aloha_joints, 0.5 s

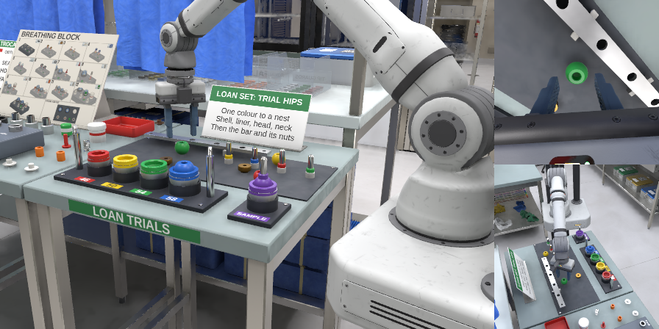R joints 5 45 78 0 58 25, 699 -59 58, 0 0 -100, -51 -86 0, 48. Torso joints 421. Camera -105 752 359, 57 -76 -32, -80 -60 2
[0.092, 0.777, 1.354, 0.000, 1.006, 0.440, 0.44, 0.421]

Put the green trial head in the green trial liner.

[0.092, 0.783, 1.365, -0.002, 0.986, 0.442, 0.44, 0.421]
